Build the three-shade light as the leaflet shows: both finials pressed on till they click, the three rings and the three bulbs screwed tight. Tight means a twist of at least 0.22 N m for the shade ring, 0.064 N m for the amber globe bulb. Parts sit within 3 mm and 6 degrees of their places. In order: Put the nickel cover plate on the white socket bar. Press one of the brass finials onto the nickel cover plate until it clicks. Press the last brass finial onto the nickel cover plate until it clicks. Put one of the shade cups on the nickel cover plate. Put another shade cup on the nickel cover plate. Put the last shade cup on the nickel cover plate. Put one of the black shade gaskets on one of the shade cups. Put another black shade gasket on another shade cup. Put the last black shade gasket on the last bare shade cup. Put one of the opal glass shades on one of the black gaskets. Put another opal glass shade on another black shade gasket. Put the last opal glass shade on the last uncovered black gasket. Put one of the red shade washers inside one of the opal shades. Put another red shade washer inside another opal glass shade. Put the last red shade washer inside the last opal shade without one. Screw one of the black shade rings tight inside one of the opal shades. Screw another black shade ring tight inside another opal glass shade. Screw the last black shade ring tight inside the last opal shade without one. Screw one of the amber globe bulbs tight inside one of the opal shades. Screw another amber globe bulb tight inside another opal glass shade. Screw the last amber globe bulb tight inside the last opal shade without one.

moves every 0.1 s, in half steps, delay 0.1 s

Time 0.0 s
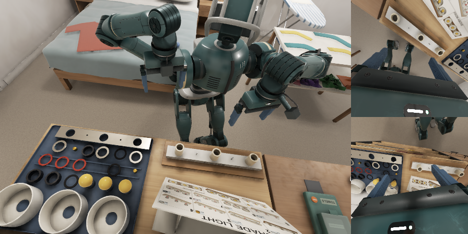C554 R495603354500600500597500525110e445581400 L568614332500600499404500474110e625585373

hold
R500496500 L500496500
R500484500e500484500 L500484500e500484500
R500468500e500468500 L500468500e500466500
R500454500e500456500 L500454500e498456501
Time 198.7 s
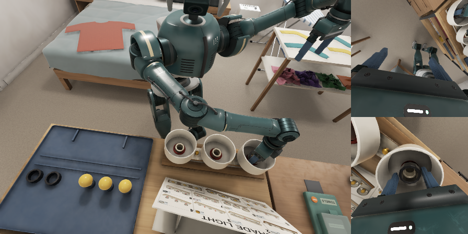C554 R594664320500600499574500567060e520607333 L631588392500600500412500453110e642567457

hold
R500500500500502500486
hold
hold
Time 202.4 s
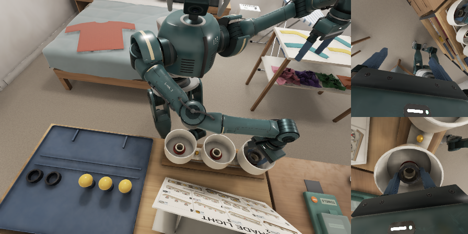C554 R594665320500600501459499591052e521615336 L631588392500600500412500453110e642567457

hold
R500500502500476500500
R500500500500434500500
R500500500500402500500
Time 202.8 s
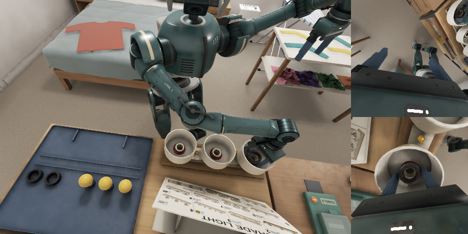C554 R594665320500600500453500588060e521615335 L631588392500600500412500453110e642567457

R500500500500392502500
R500500500500390502500
R500500500502392502500
R500500500502392502500
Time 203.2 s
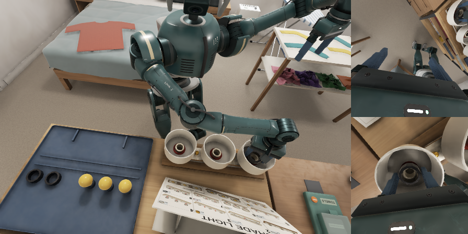C554 R594665320500600500405500532060e520613335 L631588392500600500412500453110e642567457

R500500500500392502500
R500500500500390502500
R500500500502390502500
R500500500502392502500
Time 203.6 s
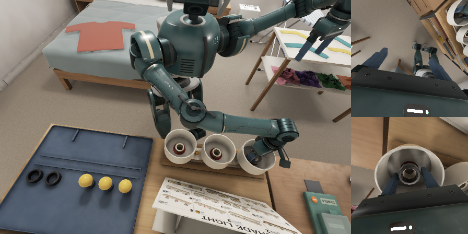C554 R594665320500600500411500454060e520612334 L631588392500600500412500453110e642567457

R500500500500392502500
R500498500500392502500
R500500500500390502500
R500500500502390502500e498502500
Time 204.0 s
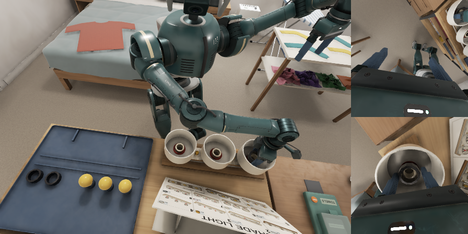C554 R594665320500600499472499404060e520610334 L631588392500600500412500453110e642567457

R500500500502392502500
R500500500502392502500
R500500500500390502500
R500500500500390502500
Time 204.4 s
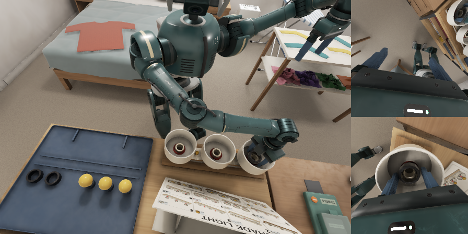C554 R594665320500600500550500413060e520610334 L631588392500600500412500453110e642567457

R500500500502392502500
R500500500502392502500
R500500500500392502500
R500500500500392502500
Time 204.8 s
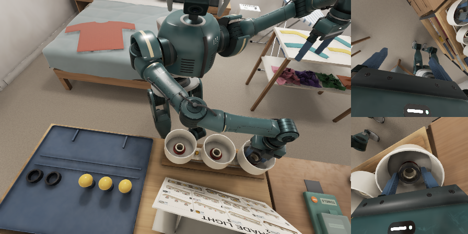C554 R594665320500600500597500476060e520609333 L631588392500600500412500453110e642567457

R500500500502390502500
R500500498502390502500
R500500498500392502500
R500500500500416502500
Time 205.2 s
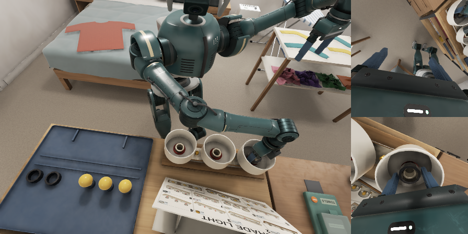C554 R594665320500600500585500553060e520608333 L631588392500600500412500453110e642567457

R500500502500458502500
hold
hold
hold
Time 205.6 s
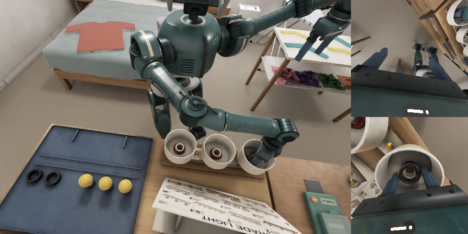C554 R594665320500600500558500581060e520607333 L631588392500600500412500453110e642567457

R500500500500500500487
hold
hold
hold
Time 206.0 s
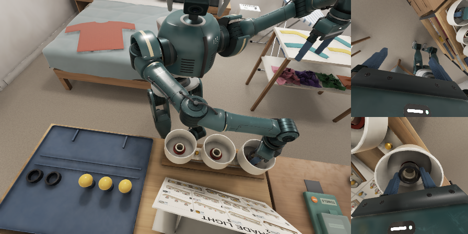C554 R594665320500600500558500581052e520607333 L631588392500600500412500453110e642567457

R500500498500526500500
R500500498500570498494
R500500498498602498500
R500500498498612498500e498512502
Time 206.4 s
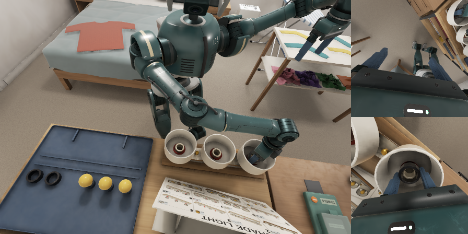C554 R594665320500600500582500558052e520608334 L631588392500600500412500453110e642567457

R500500498498612498500
R500500498498614496500
R500500498498614496500
R500500500498614496500
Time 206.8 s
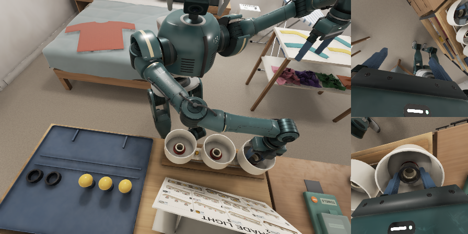C554 R594665320499600500598500478052e520609334 L631588392500600500412500453110e643567457

R500500500498614496500
R500500500498612496500
R500500498498612496500
R502500498498614496500
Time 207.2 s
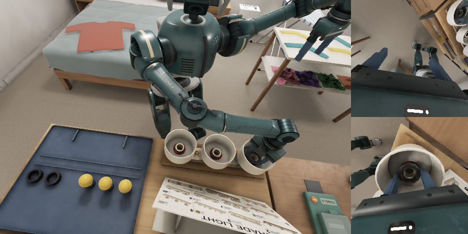C554 R594665320499600500549501413052e520610334 L631588392500600500412500453110e643567457

R502500498496614498500
R502500498496614498500
R502500498496614498500
R502500498496612498500
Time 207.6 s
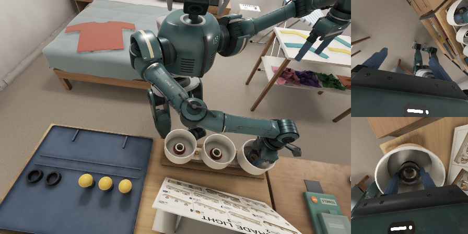C554 R593665320500600501468501405052e520611334 L631588392500600500412500453110e643567457

R502500498496612498500
R500500498496614498500
R500500498496614498500
R500500498496614498500
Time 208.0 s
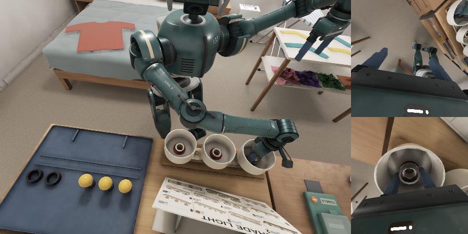C554 R594665320500600501408500460052e520612334 L631588392500600500412500453110e643567457

R500500498498614498500e502512502
R500500498498614498500
R500500498498614498500
R500500498498612498500
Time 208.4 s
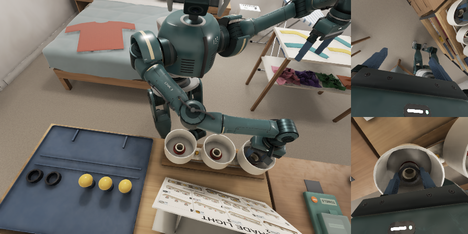C554 R594665320500600500409500542052e520614335 L631588392500600500412500453110e642568457

R500500498498612498500
R500500498498614496500
R500500498496590498500
R500500498498544498500
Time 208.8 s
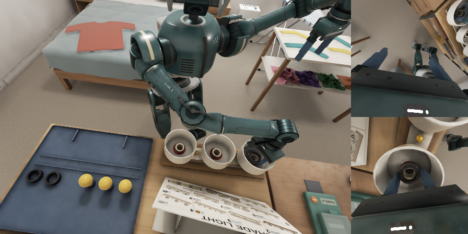C554 R594665320500600501474499597052e521615336 L631588392500600500412500453110e642567457

hold
hold
R500500498498500500514
R500500498498500500508
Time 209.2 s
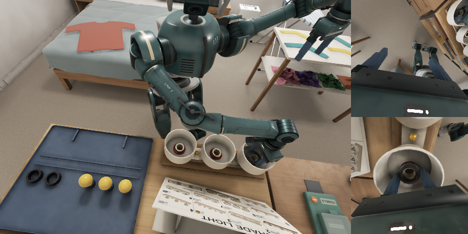C554 R594665320500600500479500598056e521616335 L631588392500600500412500453110e642567457

hold
hold
R500500502500492500500
R500500502500454500500
